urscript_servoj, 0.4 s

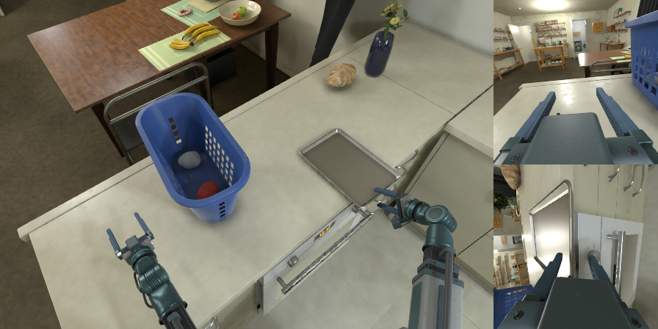R joints 62 13 30 45 -60 26, 445 -594 7, 77 -14 -62, -61 11 -79, 52. L joints 0 73 103 0 -10 0, 861 169 113, 99 0 -17, 0 -100 -1, 80. Torso joints 574. Camera 255 103 965, 51 -35 -79, -61 -79 -4
servoj([1.0767, 0.013, 0.030, 0.7850, -1.0555, 0.4585]) # right
rq_move(91) # right
servoj([-0.0014, 0.073, 0.103, -0.0031, -0.1718, -0.0018]) # left
rq_move(0) # left
set_torso([0.574])

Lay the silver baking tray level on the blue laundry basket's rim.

servoj([1.0632, 0.015, 0.033, 0.7791, -1.0462, 0.4703]) # right
servoj([-0.0018, 0.074, 0.103, -0.0057, -0.1738, 0.0006]) # left
set_torso([0.575])
